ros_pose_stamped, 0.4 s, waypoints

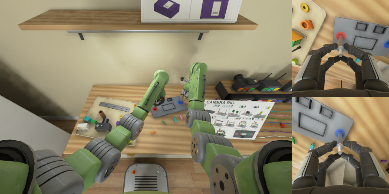R 621 -320 980, 0 -1 -100, 66 -75 1, 12, tips 18 -15 146, 18 14 146, -18 7 144, -18 -5 144. L 549 -85 980, 0 1 -100, 40 -92 -1, 12, tips 19 14 147, 18 -14 147, -18 -6 143, -18 7 144. Base. Head 0 52. Camera 110 -2 1619, 61 0 -79, 0 -100 0
right_pose: {position: {x: 0.6211, y: -0.3204, z: 0.9799}, orientation: {x: 0.935, y: 0.354, z: -0.001, w: 0.005}}
right_gripper: {position: 0.0124}
right_thumb: {thumb_x: 0.0178, thumb_y: -0.0148, thumb_z: 0.1462}
right_index: {index_x: 0.0184, index_y: 0.0136, index_z: 0.1465}
right_middle: {middle_x: -0.0184, middle_y: 0.0072, middle_z: 0.1441}
right_ring: {ring_x: -0.0184, ring_y: -0.0053, ring_z: 0.1435}
left_pose: {position: {x: 0.5492, y: -0.0851, z: 0.9797}, orientation: {x: -0.979, y: -0.205, z: 0.000, w: 0.003}}
left_gripper: {position: 0.0125}
left_thumb: {thumb_x: 0.0187, thumb_y: 0.0144, thumb_z: 0.1468}
left_index: {index_x: 0.0184, index_y: -0.0141, index_z: 0.1466}
left_middle: {middle_x: -0.0184, middle_y: -0.0055, middle_z: 0.1433}
left_ring: {ring_x: -0.0184, ring_y: 0.0074, ring_z: 0.1437}
base: {forward: 0.0000, left: 0.0000, turn_left: 0.000}
head: {pan: 0.001, tilt: 0.909}

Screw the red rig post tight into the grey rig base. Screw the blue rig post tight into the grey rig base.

right_pose: {position: {x: 0.6241, y: -0.3224, z: 0.9808}, orientation: {x: 0.895, y: 0.446, z: -0.001, w: 0.005}}
right_gripper: {position: 0.0200}
right_thumb: {thumb_x: 0.0179, thumb_y: -0.0184, thumb_z: 0.1452}
right_index: {index_x: 0.0184, index_y: 0.0177, index_z: 0.1454}
right_middle: {middle_x: -0.0184, middle_y: 0.0110, middle_z: 0.1431}
right_ring: {ring_x: -0.0184, ring_y: -0.0091, ring_z: 0.1425}
left_pose: {position: {x: 0.5517, y: -0.0876, z: 0.9808}, orientation: {x: -0.953, y: -0.302, z: 0.000, w: 0.004}}
left_gripper: {position: 0.0234}
left_thumb: {thumb_x: 0.0182, thumb_y: 0.0209, thumb_z: 0.1460}
left_index: {index_x: 0.0184, index_y: -0.0200, index_z: 0.1466}
left_middle: {middle_x: -0.0184, middle_y: -0.0155, middle_z: 0.1454}
left_ring: {ring_x: -0.0184, ring_y: 0.0164, ring_z: 0.1458}
base: {forward: 0.0001, left: -0.0002, turn_left: 0.000}
